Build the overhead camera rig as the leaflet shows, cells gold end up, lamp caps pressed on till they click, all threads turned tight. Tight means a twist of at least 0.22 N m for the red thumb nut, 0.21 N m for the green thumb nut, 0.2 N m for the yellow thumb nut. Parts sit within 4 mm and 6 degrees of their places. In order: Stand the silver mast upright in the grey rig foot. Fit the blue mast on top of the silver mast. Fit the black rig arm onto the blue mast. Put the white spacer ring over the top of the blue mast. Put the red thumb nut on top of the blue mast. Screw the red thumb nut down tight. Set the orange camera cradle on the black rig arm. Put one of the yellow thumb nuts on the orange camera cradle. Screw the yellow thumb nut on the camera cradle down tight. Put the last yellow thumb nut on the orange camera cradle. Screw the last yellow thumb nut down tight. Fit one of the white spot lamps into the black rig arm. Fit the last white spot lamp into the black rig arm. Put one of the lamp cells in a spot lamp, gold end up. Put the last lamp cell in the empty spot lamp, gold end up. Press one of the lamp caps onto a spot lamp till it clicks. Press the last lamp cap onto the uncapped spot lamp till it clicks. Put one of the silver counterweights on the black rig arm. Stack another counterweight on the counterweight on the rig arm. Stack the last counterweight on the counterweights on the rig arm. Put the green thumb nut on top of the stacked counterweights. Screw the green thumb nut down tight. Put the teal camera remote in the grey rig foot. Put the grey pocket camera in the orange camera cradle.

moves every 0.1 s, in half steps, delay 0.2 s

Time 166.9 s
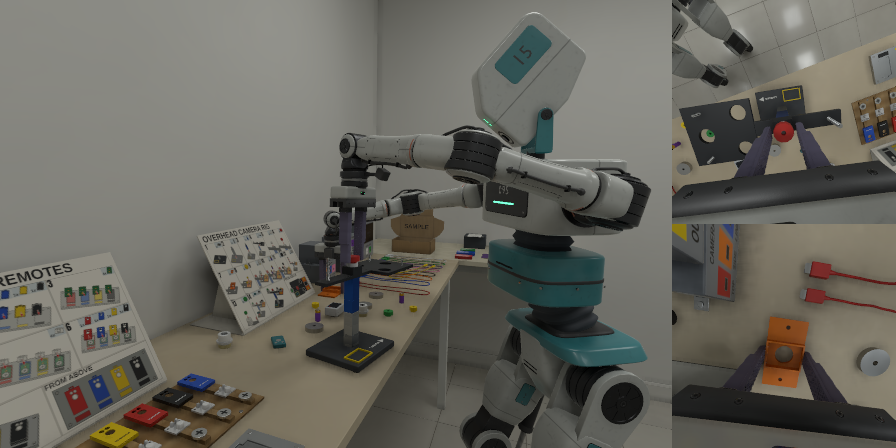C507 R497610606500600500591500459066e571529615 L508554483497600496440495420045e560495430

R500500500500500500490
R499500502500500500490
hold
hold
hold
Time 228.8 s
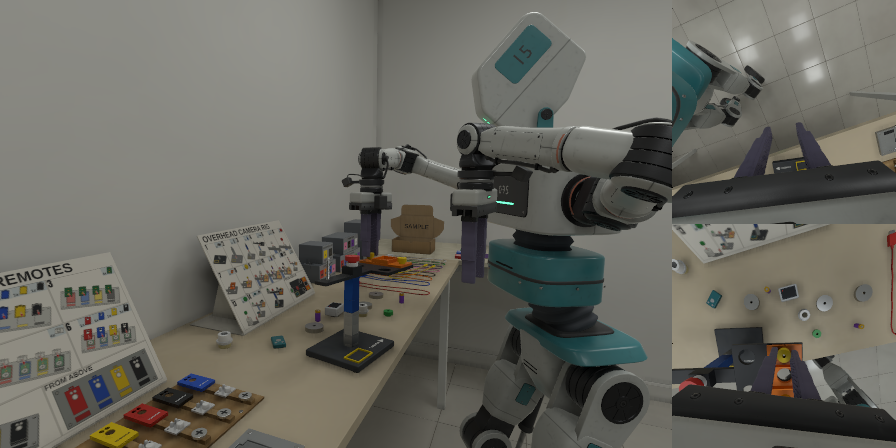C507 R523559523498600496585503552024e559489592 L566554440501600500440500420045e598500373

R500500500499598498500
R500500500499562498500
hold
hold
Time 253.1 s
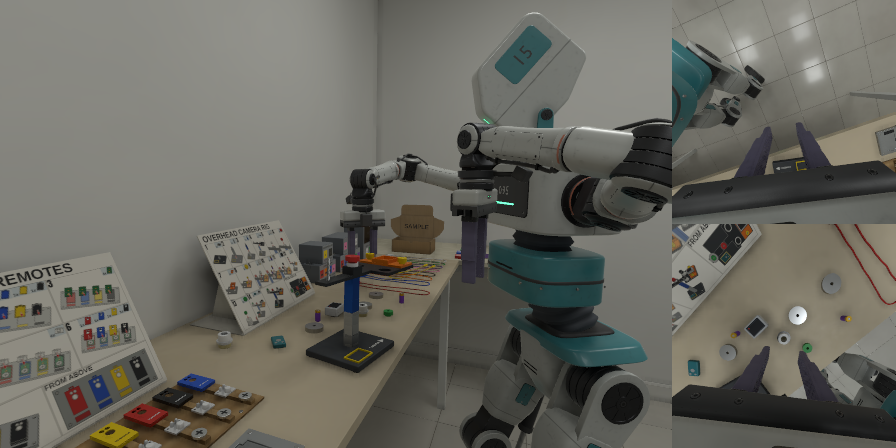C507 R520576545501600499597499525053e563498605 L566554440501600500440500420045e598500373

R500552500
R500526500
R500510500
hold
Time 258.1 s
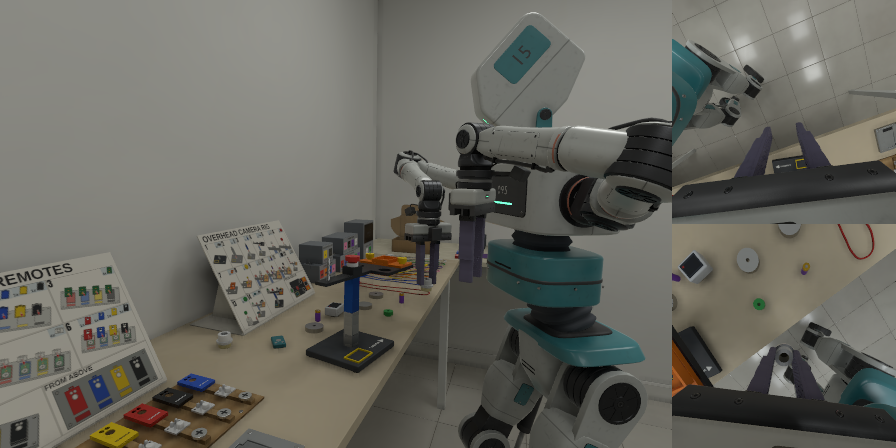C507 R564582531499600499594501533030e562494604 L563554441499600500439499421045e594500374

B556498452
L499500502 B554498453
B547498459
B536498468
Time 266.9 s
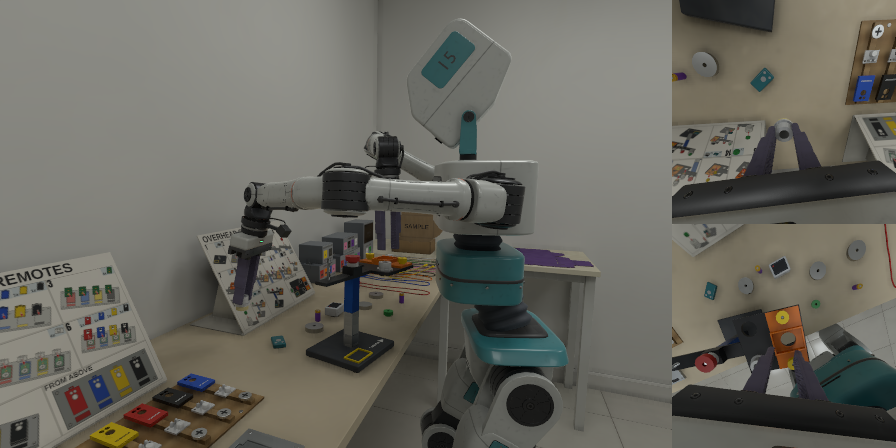C507 R535553514503600491583503555036e537480595 L442579491480598506465499406029e503510428

R529514599495466488500 L594456522499522498500
R529514599495464488500 L594458522499524498500e512468483
R529514599495464488500 L594460522498524499500
R528514600495466488500 L596460523498522499500
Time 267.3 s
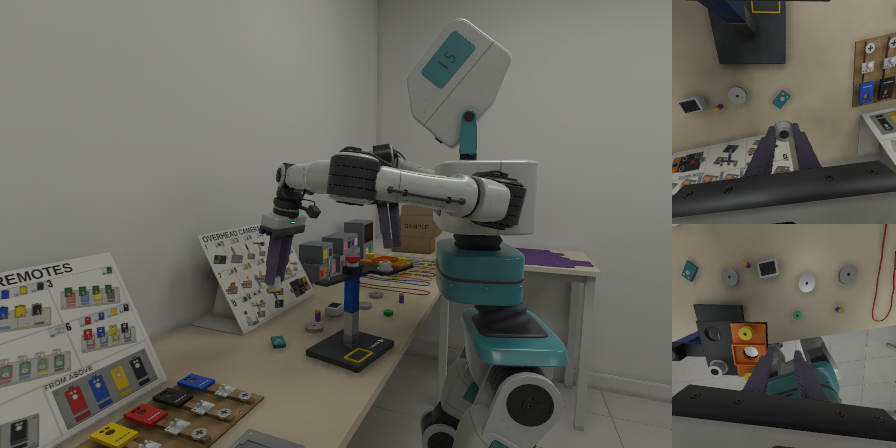C507 R541555535513598486566502575036e548492618 L462569495481598508451498413029e506504421

R528516600497466489500 L596460523499522498500
R527520598499466489500 L596460523499524498500
R525526595499470489500 L596462523498524499500
R522534586499476489500 L596464523498522499500
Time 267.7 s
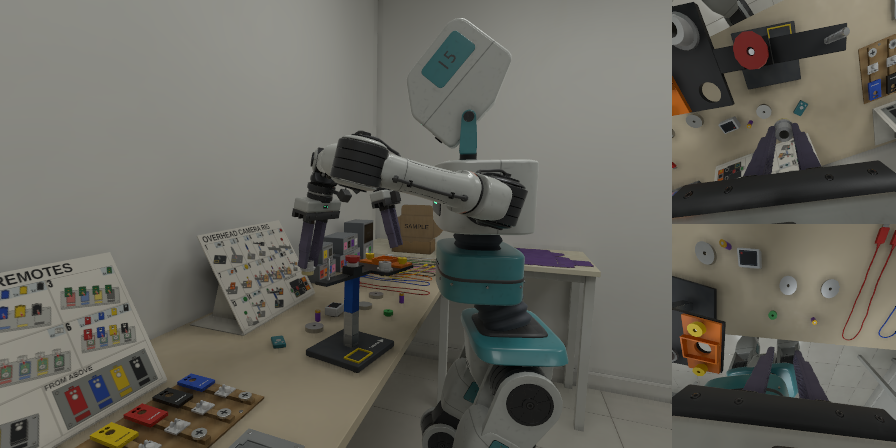C507 R548559557524596486545501590036e565503633 L483560500482598510436497423029e508498419

R516546559502484494500 L596470523499520498500e502470520
R507558531502492499500 L588480520499516498500e502472521
R501576511 L564502515501510498500e499488518
R499592504 L539518510501504498500
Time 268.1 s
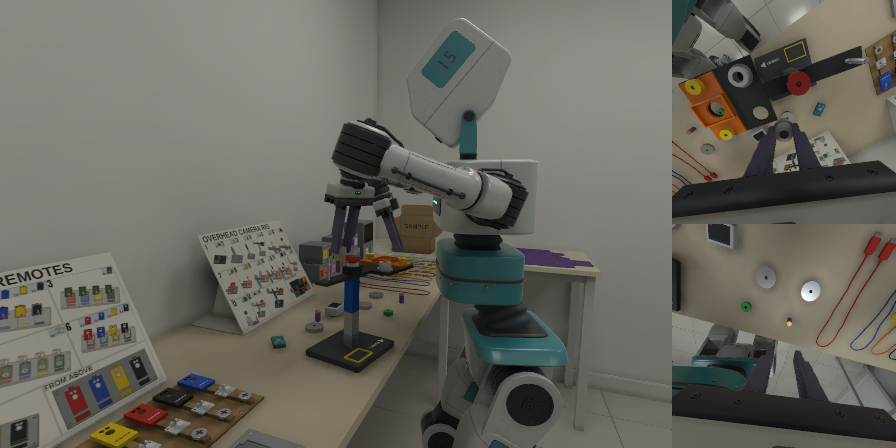C507 R553566574533594490528500596036e578510639 L504552504484598512424495435029e509491421

R498592499e494520498 L517522505
R500578500 L504518501
R500550500 L500510500
R500526500
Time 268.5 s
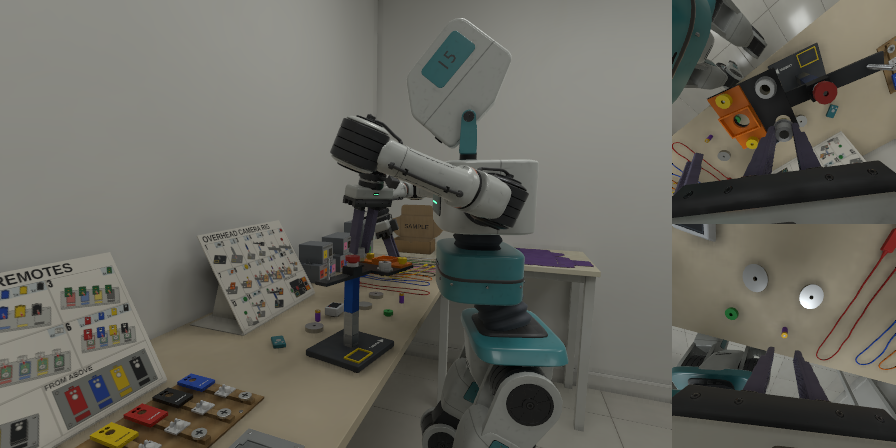C507 R553585576534594491526500596036e579516639 L514554506485598512422496438029e509490424

R498510501
hold
R500500500
hold
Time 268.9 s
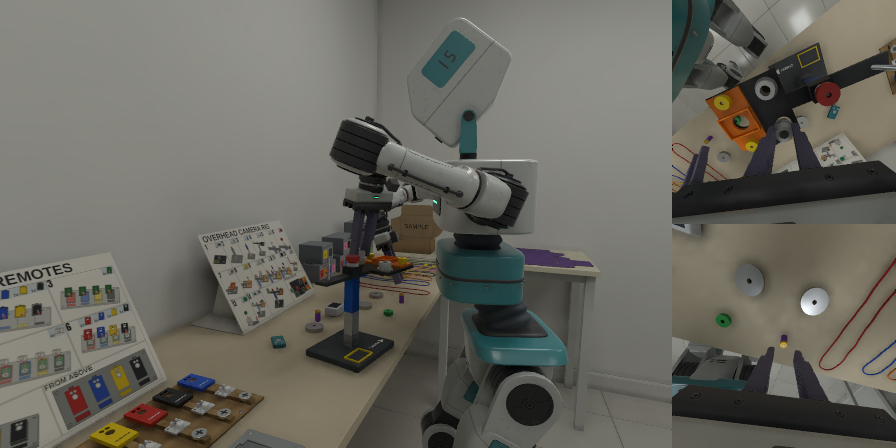C507 R553592576533594491527500596036e578518639 L514555506485598513422496438029e508491424

hold
hold
L498502501
L497506503
L498508501
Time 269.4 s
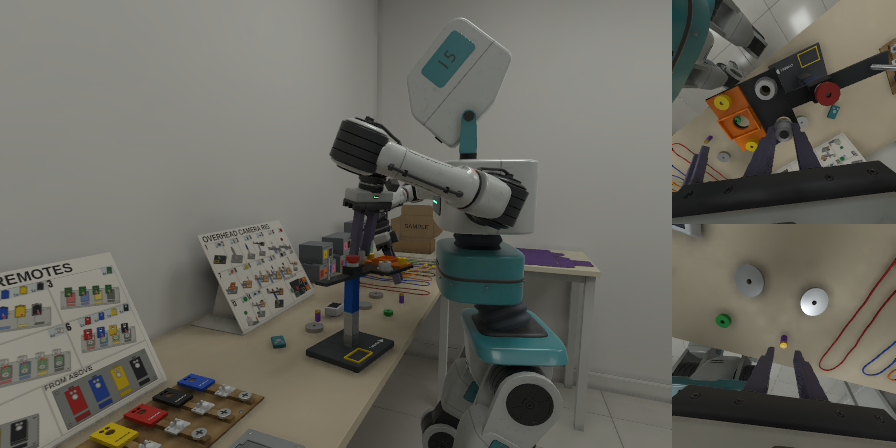C507 R553593576533594491527500596036e578518639 L514555506485598513422496438029e508491424

L500510500
L500510500
L500510500
L500510500
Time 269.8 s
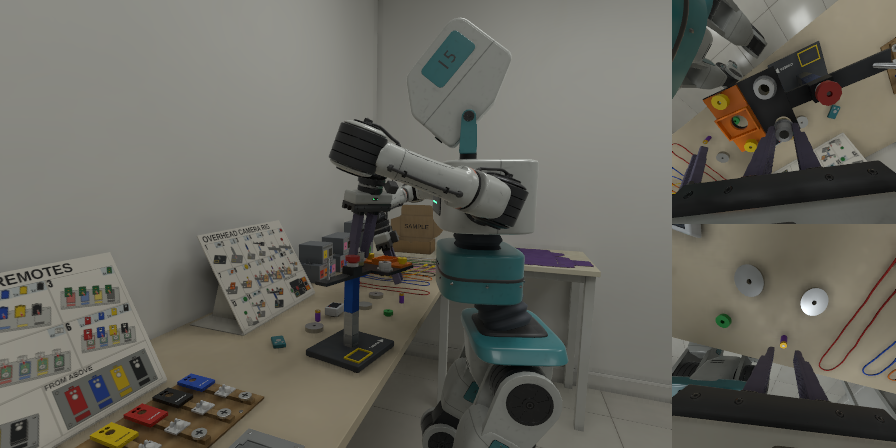C507 R553592576533594491527500596036e578518639 L514557507485598513422496438029e508492425

L498510499
L500510500
L500510500
L500508500
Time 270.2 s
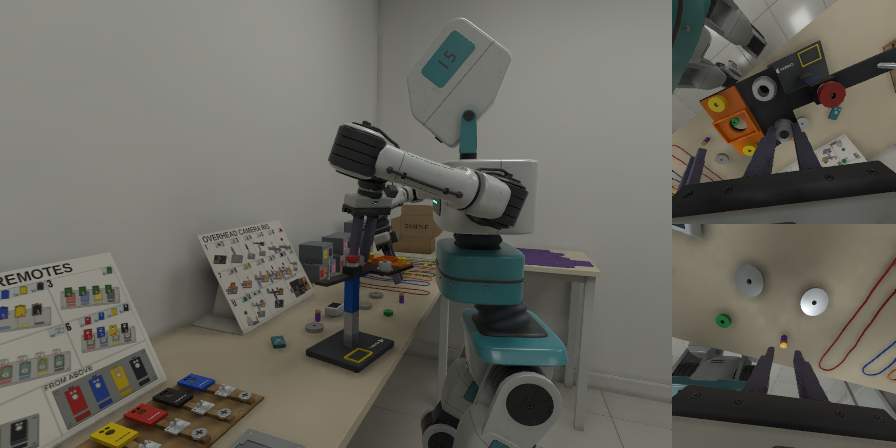C507 R553592576533594491527500596036e578518639 L514559507485598513422496438029e508493425

hold
hold
R507520496 L501502498500500500511
R512540493
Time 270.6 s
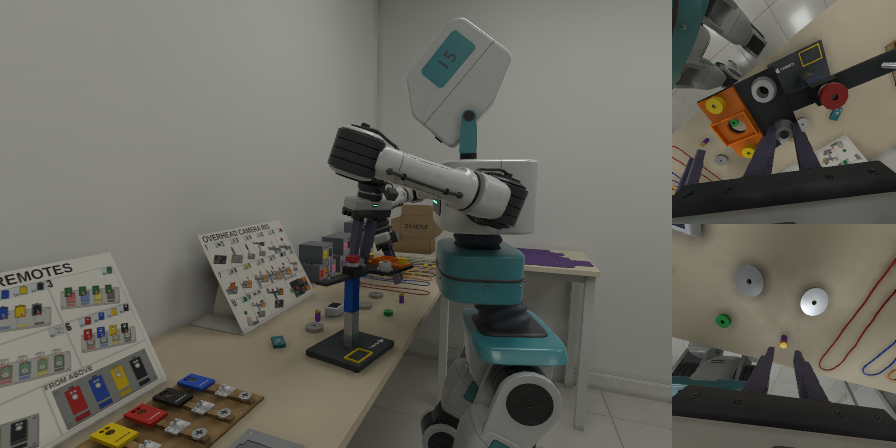C507 R553592576533594491527500596036e578518639 L514561507485598513422496438029e507494425

R514544494
R514540494498500499464
R509528497
R504514499
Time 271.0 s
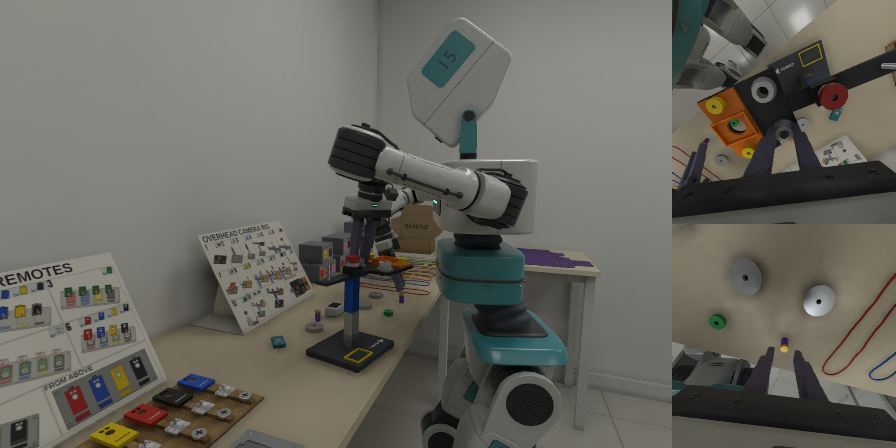C507 R555599575533594491527500596036e578520639 L514561506485598513422496438039e507494425

hold
hold
R500500500
hold
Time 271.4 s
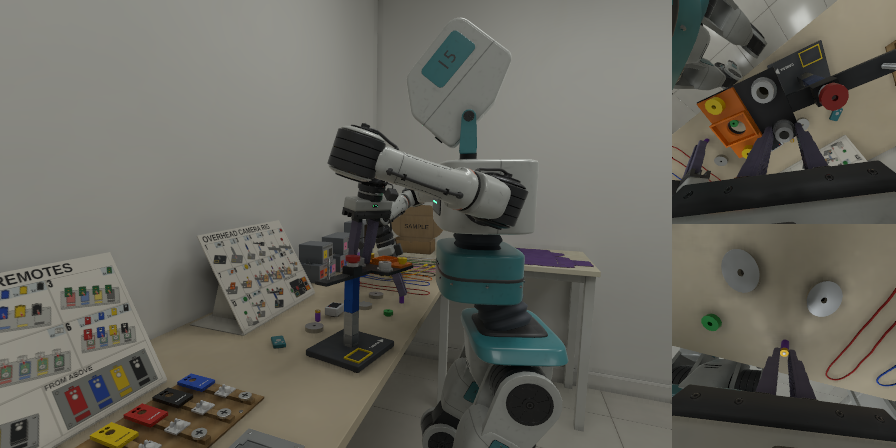C507 R557603574533594490527500596015e578522639 L514561506485598513422496438040e507494425

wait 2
R500478500 L500480500
R499452498500502500500 L496460499
R497426491501508498500 L485458489502498501500
R493408481501516498500 L470466476502494501500
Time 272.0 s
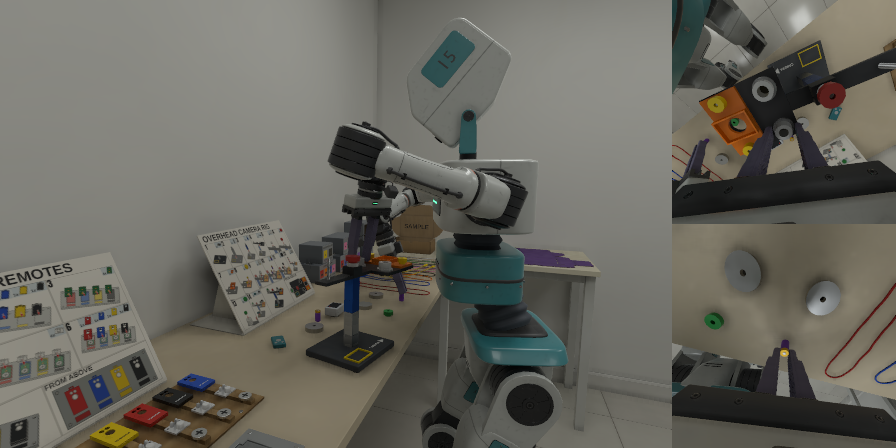C507 R557600574533594490527501596015e579521639 L514558507485598513422496438040e508493424

R489404467501522498500 L445476460502486501500
R486406456499526498500e477464493 L426486448503478503500
R481412444498526499500e462460486 L417494441505472504500
R479420433498526499500e451460481 L416498439505470506500
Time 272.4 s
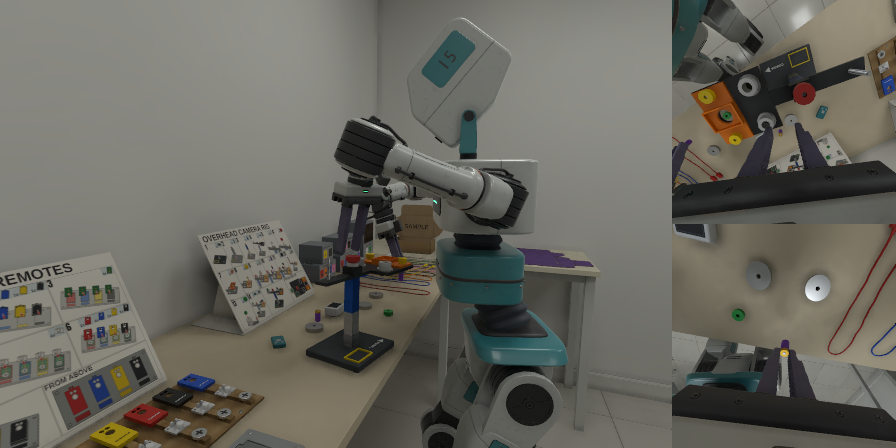C507 R555580569531594486539500592015e578516639 L504551500483598513427497432040e510492418

R475430423499528498500e441464476 L416502439505470506500
R471436418498528499500 L418504440505470506500
R467442415498528499500 L416504441505470506500e518510468
R469450411498528499500 L416504441505470506500e516508474
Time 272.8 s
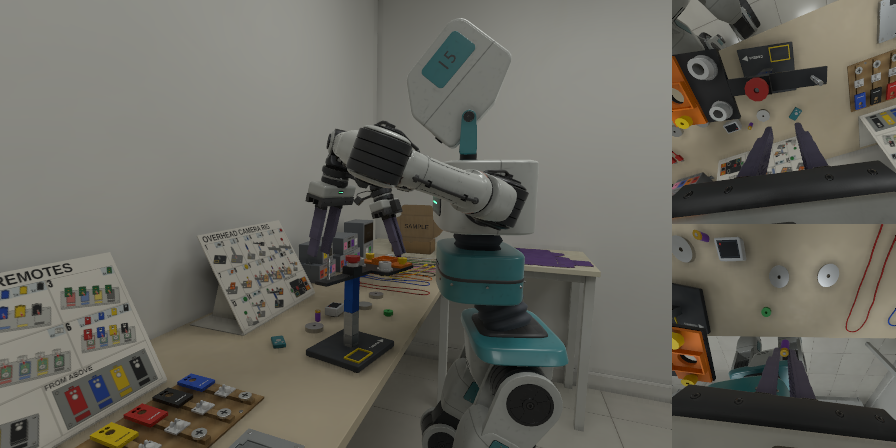C507 R550563554528594480558501582015e568507635 L486551487477597513444498417040e515496406

R469456409498528501500 L416504439504470507500
R467460409498528501500 L418504440502470507500
R466462406498528501500 L418504440502470507500
R466464406496528501500 L416504439502470507500
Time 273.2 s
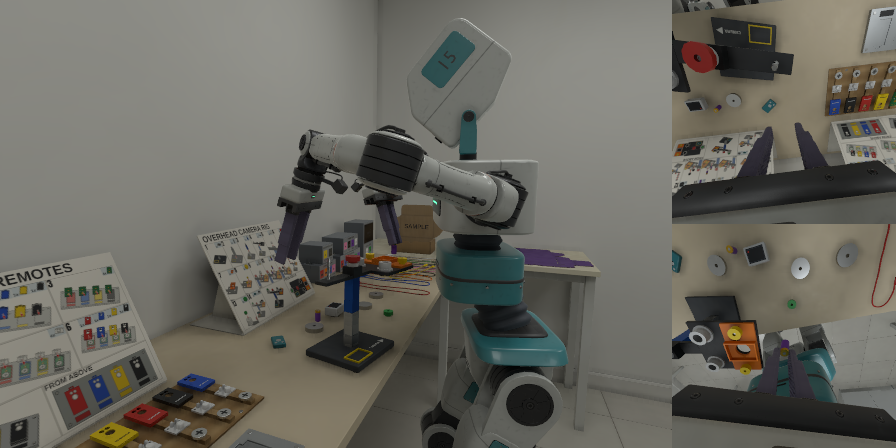C507 R543552534523594474573501568015e553498624 L467552474471595510464499407040e518499400

R466468404496528501500 L416504439502470507500
R466472404498526501500 L420504440502472507500
R471482403498524501500 L428504447502478507500
R474494406498522501500e473466425 L440502457500486506500
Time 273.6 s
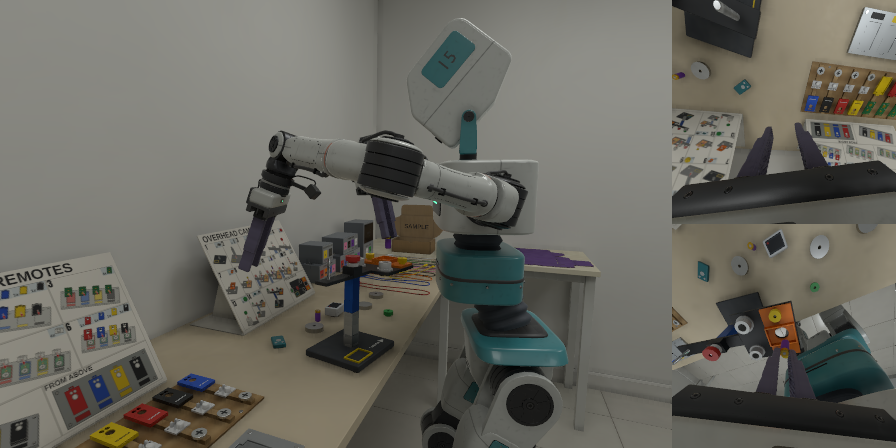C507 R535545513517593468586502551015e542490610 L449553460465594505487500401040e518501399

R482512428499514502500 L461500471
R493528454 L481500486
R499528477498502501500 L493500496
R500518492 L498500501500500500500
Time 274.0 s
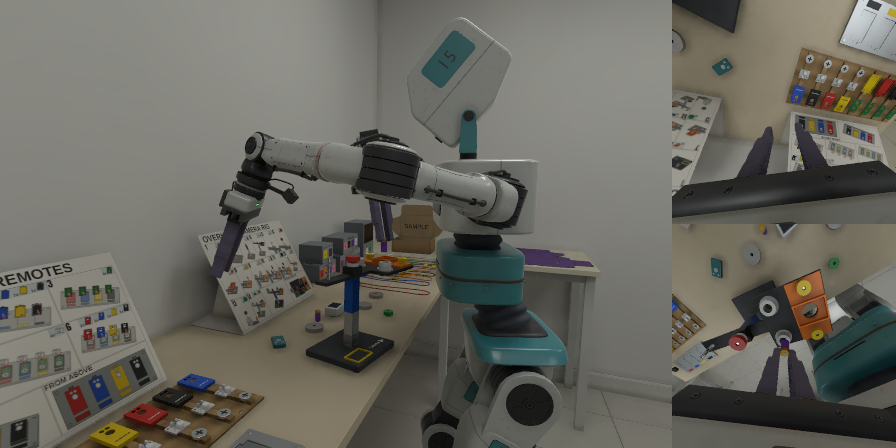C507 R530545495512594467592502540015e535483593 L437553452463593502495500400040e517502400

R502510499
R500504500
hold
hold
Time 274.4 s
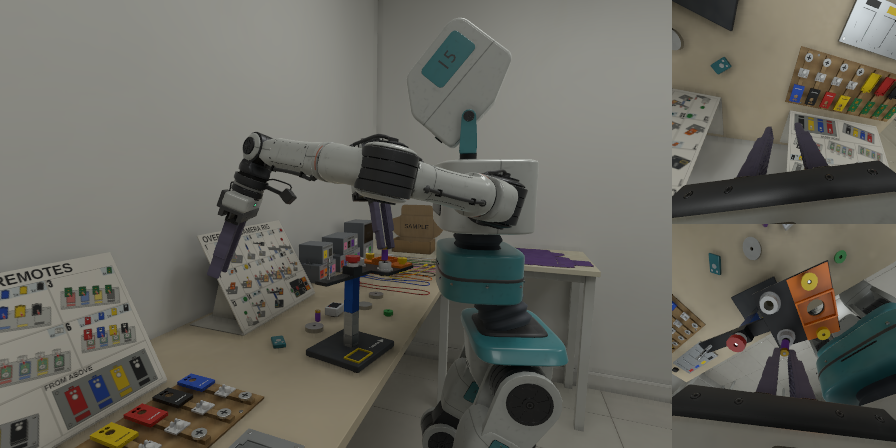C507 R530549493511593466592503539015e533484591 L437553452463593502495500400040e517502400

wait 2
R502502501
R502506501
R500510500
R501510498
R501510498
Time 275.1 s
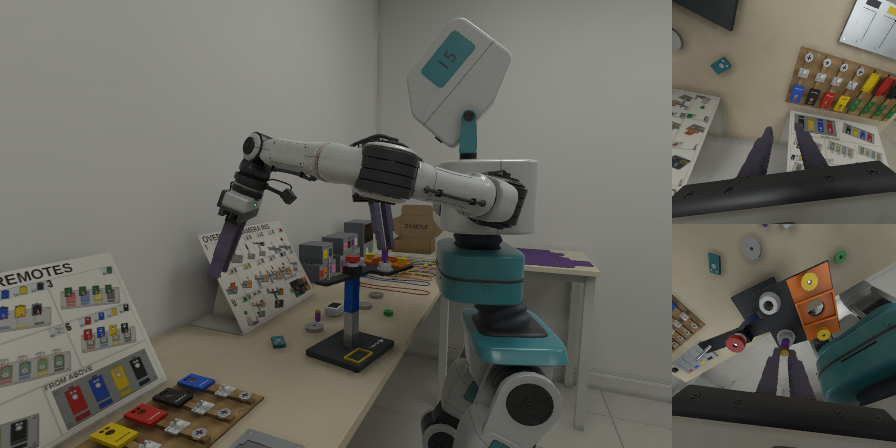C507 R531549493511593466592503539015e533484591 L437553452463593502495500400040e517502400

R500510500
R500510500
R500512500
R500512500
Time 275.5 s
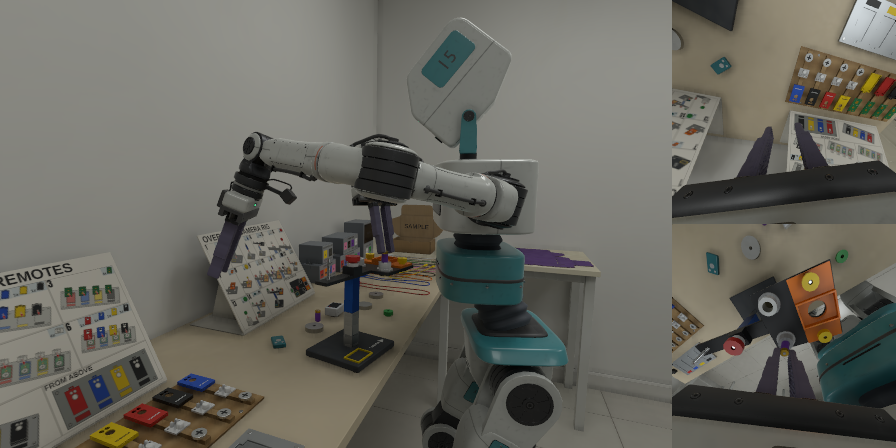C507 R530551493511593466592503539015e533485591 L437553452463593502495500400040e517502400

R500510500
R500510500
R500510500
R500510500
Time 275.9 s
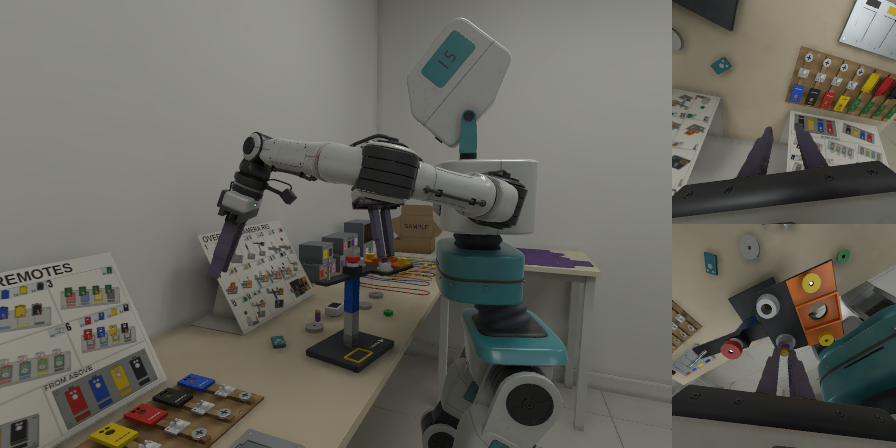C507 R530554493511593466592503539015e532486591 L437553452463593502495500400040e517502400

R500508500
hold
hold
R500502500500500500510
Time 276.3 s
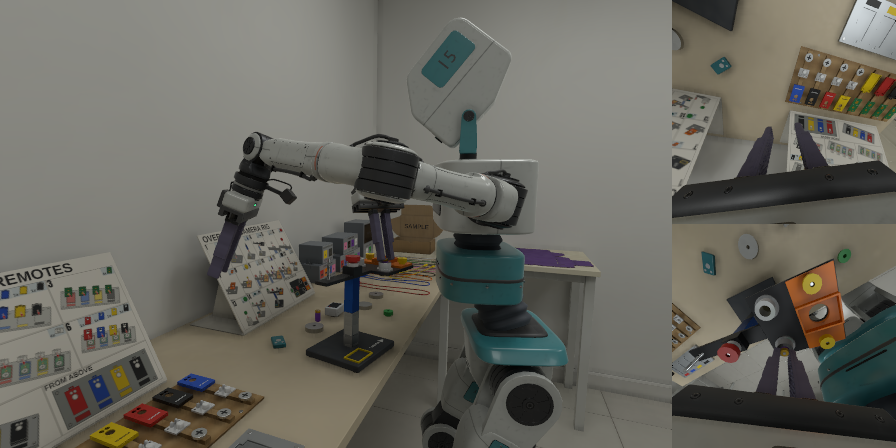C507 R531556493511593466592503539015e532487591 L437553452463593502495500400040e517502400

R500502500500500500508
hold
hold
R499490504
R495472511
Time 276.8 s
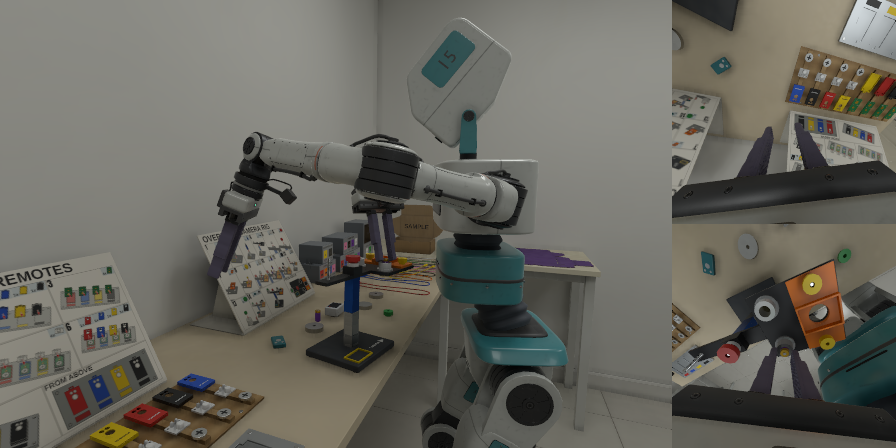C507 R531556493511593466592503539025e532487591 L437553452463593502495500400040e517502400

R486460527 L505504510500500500495
R475460547502500501500 L515510527
R463470568506500502500 L528518552499504498500
R452482582510500503500 L539526570498510493500e484496524
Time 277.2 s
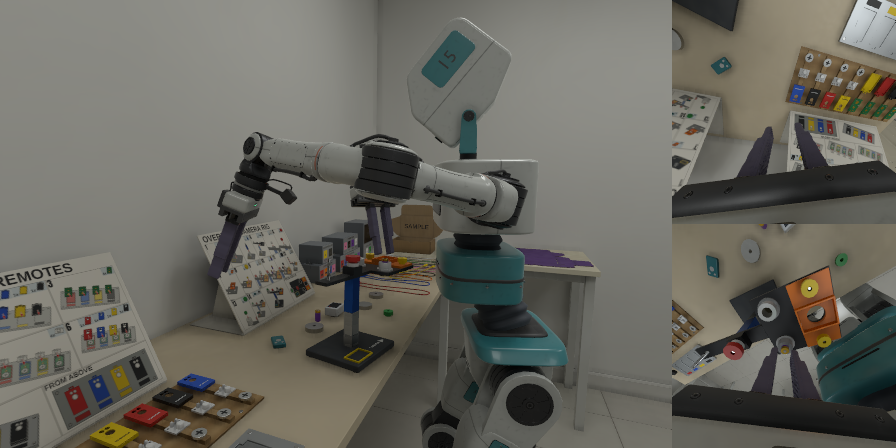C507 R529551496511593466592503539023e533485593 L437554452463593502495500400040e517502400

R449492587511500503500 L546530583499514489500e479496533
R448500589513500504500 L549530586500514487500e476502539
R446504588513500504500 L551534587500516485500e474502544
R446508588513500504500 L551532587498516487500e475502547
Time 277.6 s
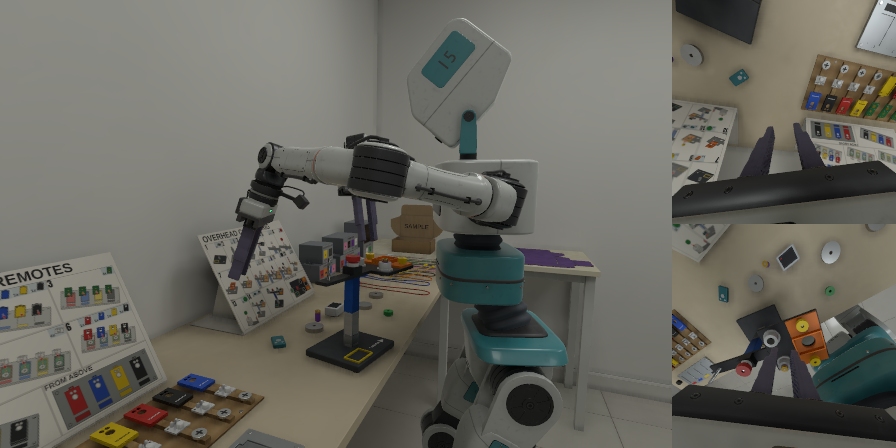C507 R519546513509595471592503539023e538486603 L445559467467594503489500401035e514502405

R446512588513500504500 L551532587498516487500
R446512588513500504500 L551532587498516487500
R446512588513500504500 L550532584498516487500
R446512588513500504500 L550532584497516489500
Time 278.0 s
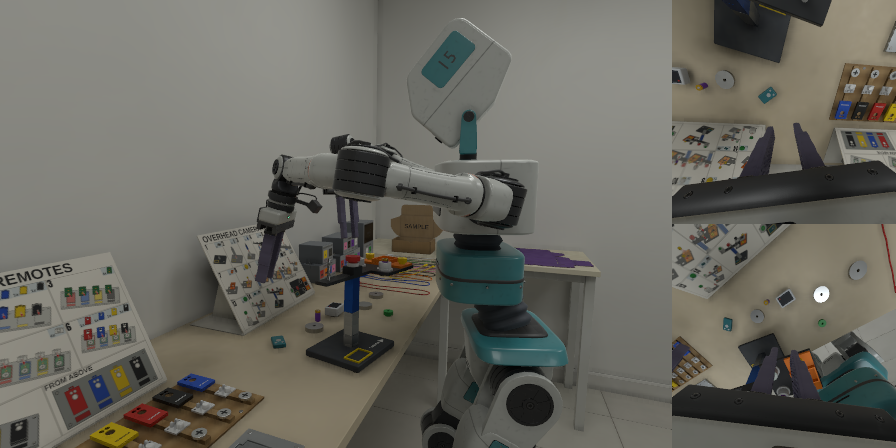C507 R508548533507598480592502539023e542488610 L457566486477597505477500403035e508503416

R447512586513500504500 L551532587497516489500
R447512586513500506500 L549530586497516489500
R445512586513500506500 L550532584495516488500
R444512588513500504500 L550534584495516488500
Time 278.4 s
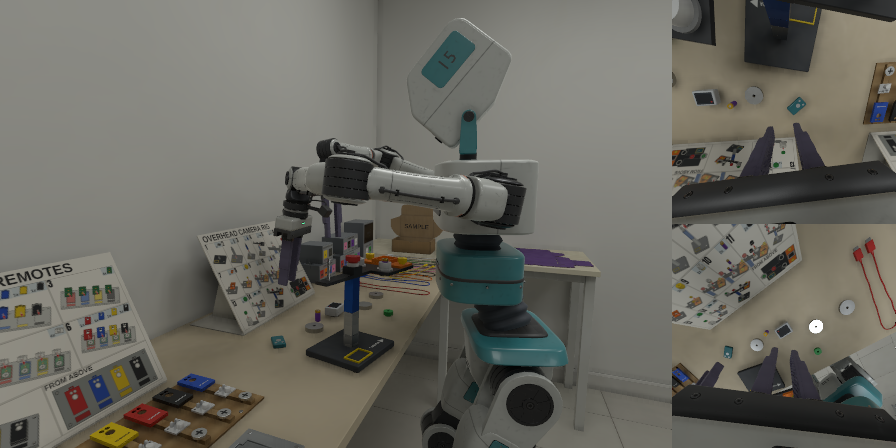C507 R496550552504599489592500540023e544490614 L468573505487599505466500406035e503505431

R450510583511500503500 L548538582495516488500
R456508570507500504500 L545544579497514491500
R468508551 L539548564498510493500
R481506530 L525550543499506498500
